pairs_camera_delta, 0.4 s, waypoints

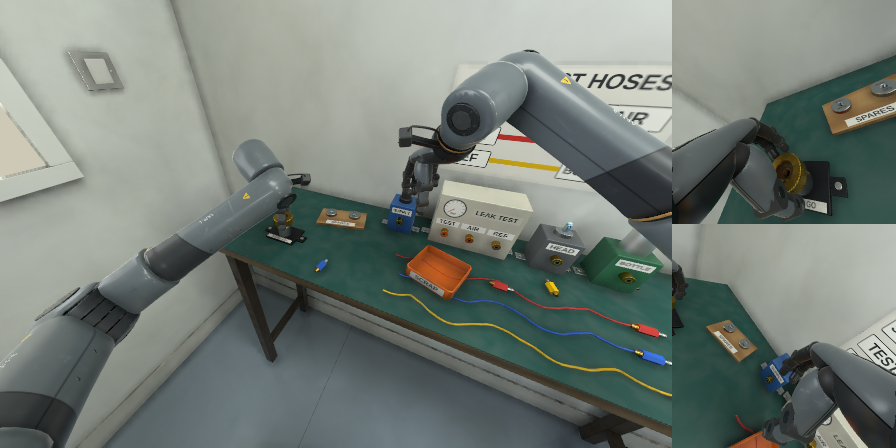R 172 -58 490, 0 81 59, 3 -59 81, 64, tips 17 6 124, 27 87 125, 6 87 125, -13 40 67. L -147 -21 628, 1 81 59, 15 58 -80, 62, tips 17 -7 124, 27 -86 125, 6 -86 125, -13 -40 67. Base. Head 2 36. Camera 417, 0 -81 -59

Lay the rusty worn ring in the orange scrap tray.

R: position x=+0 y=+0 z=+0 grip=+1 thumb thumb_x=+0 thumb_y=+1 thumb_z=+0 index index_x=+0 index_y=+0 index_z=+0 middle middle_x=+0 middle_y=+0 middle_z=+0 ring ring_x=+0 ring_y=+0 ring_z=+0 | L: position x=+0 y=+4 z=+2 grip=-28 thumb thumb_x=+0 thumb_y=-10 thumb_z=+0 index index_x=-1 index_y=+11 index_z=+0 middle middle_x=+0 middle_y=+9 middle_z=-1 ring ring_x=+0 ring_y=+0 ring_z=+0 | base forward=+0 left=+0 turn_left=+0.0 | head pan=+0.0 tilt=-0.2
